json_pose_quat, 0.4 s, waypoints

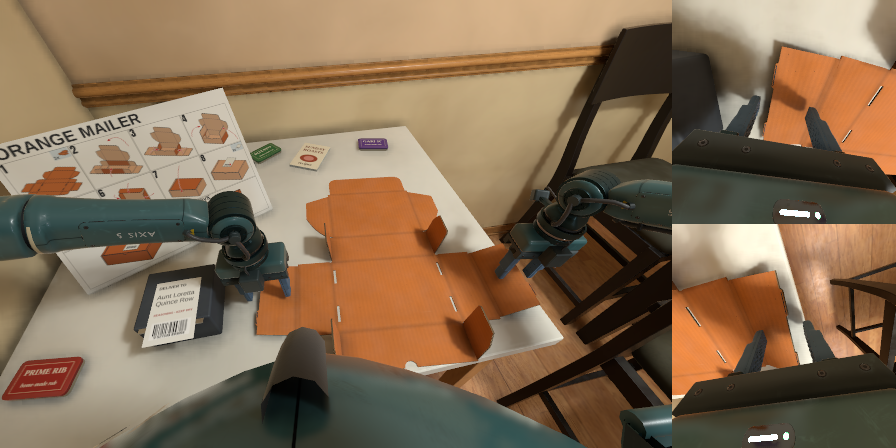R 399 -404 35, 0 7 -100, -1 -100 -7, 52. L 405 96 28, 0 -7 -100, 0 -100 7, 64. Base. Head -6 47. Camera 108 -8 528, 68 -7 -73, -10 -100 0
{"right": {"position": [0.399, -0.404, 0.035], "rotation": [0.037, -0.999, 0.005, 0.002], "gripper": 0.052}, "left": {"position": [0.405, 0.096, 0.028], "rotation": [0.037, 0.999, -0.001, 0.002], "gripper": 0.064}, "base": [0.000, 0.000, 0.000], "head": [-0.098, 0.821]}

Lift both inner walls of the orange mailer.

{"right": {"position": [0.400, -0.392, 0.038]}, "left": {"position": [0.406, 0.085, 0.017], "rotation": [0.038, 0.999, -0.001, 0.003]}, "head": [-0.096, 0.820]}
